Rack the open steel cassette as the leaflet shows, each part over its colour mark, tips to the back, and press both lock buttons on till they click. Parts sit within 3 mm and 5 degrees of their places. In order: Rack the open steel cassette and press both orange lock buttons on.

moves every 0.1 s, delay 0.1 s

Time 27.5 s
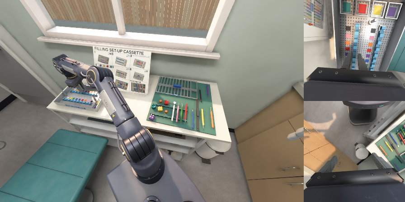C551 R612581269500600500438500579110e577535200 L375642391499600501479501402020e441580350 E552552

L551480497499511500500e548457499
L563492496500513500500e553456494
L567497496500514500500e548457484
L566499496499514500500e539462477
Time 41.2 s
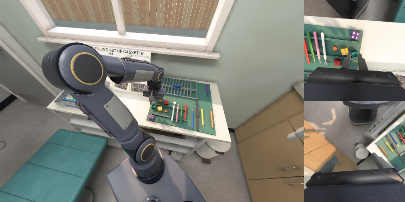C551 R612581269500600500438500579110e576535200 L505634352500600501403499522022e460535301 E552552

L563501489500501499500
L564501488
L564500488
L564500489
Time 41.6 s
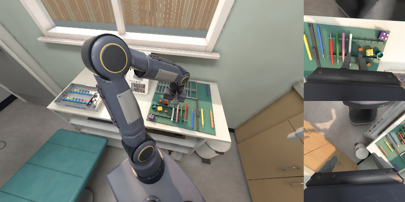C551 R612581269500600500438500579110e576535200 L533634347500600501403500524022e472535313 E552552

L563500489
L564500488e551508514
L562501489499501500500
L562502489
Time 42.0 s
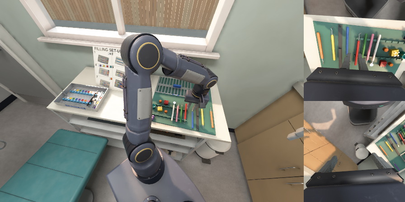C551 R612581269500600500438500579110e576535200 L561634342500600500403500524022e492537322 E552552

L560504489
L557507489
L548512491
L535515494
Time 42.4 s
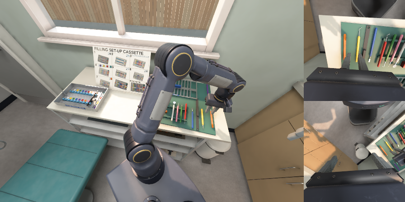C551 R611581269500600500438500579110e576535200 L586637338499600500403499524022e514544324 E552552

L521514497
L508511499
L501506500
hold
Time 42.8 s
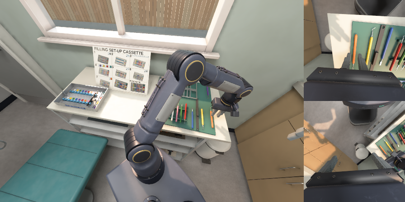C551 R611581269500600500438500579110e576535200 L594642336500600500403500524022e524549324 E552552

L499500500
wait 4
L498499499
hold
hold
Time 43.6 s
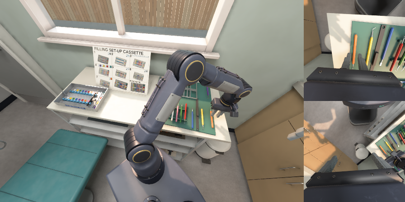C551 R611581269500600500438500579110e576535200 L594643336500600500403500524022e524550324 E552552

hold
L499506500
L499513500
L499518500
L499518500
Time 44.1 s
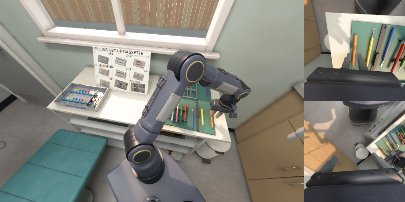C551 R611581269500600500438500579110e576535200 L594646336500600500403500524022e526550325 E552552

L499515500
L499510500500500499485
L499504499
L499501499
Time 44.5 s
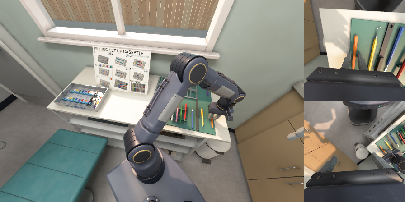C551 R611581269500600500438500579110e576535200 L594652336500600500403500524022e528552326 E552552

L500500500
hold
hold
L499500500501500500497
hold
